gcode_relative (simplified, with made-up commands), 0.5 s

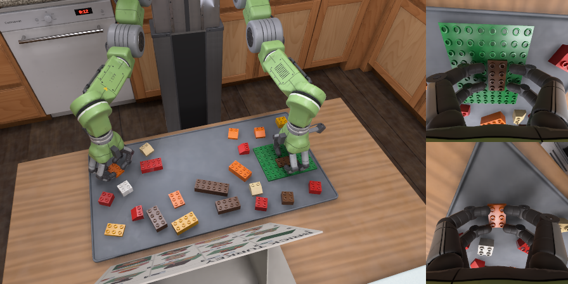R 430 -308 9, 0 0 -100, -65 76 0, 19, tips 18 -17 130, 18 18 131, -18 18 130, -18 -18 130. L 507 210 13, 0 0 -100, 100 9 0, 37, tips 18 26 131, 18 -27 131, -18 -28 131, -18 26 131. Base. Camera 1042 -136 806, -63 13 -76, 20 98 0

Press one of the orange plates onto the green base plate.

T1 G91 G1 X1.1 Y8.8 Z27.7 A0.0 B0.0 C-0.5 S4.6
T1 M100 (thumb) 0.0 -0.9 0.5
T1 M100 (index) 0.0 1.0 0.5
T1 M100 (middle) 0.0 1.0 0.5
T1 M100 (ring) 0.0 -1.0 0.5
T2 G91 G1 X-1.8 Y13.5 Z20.2 A0.0 B0.0 C7.9 S34.4
T2 M100 (thumb) 0.0 -1.0 0.5
T2 M100 (index) 0.0 1.1 -0.3
T2 M100 (middle) 0.0 1.0 0.3
T2 M100 (ring) 0.0 -1.5 -0.5
